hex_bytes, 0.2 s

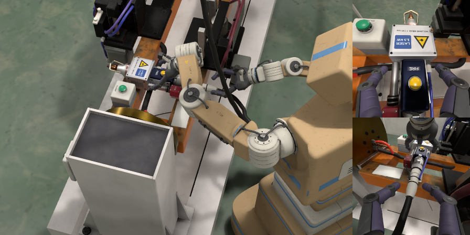R 86 1702 1217, -88 46 10, 8 -6 99, 47, tips 0 -32 146, 0 32 146. L -138 1714 1279, -62 75 25, 28 -9 96, 104, tips 0 61 146, 0 -60 147. Camera 1780, -3 85 53, 100 4 0

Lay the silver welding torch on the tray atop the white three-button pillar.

73B8028968008008009EF8008008008008008007557E58F08008008002C4800800800800800800
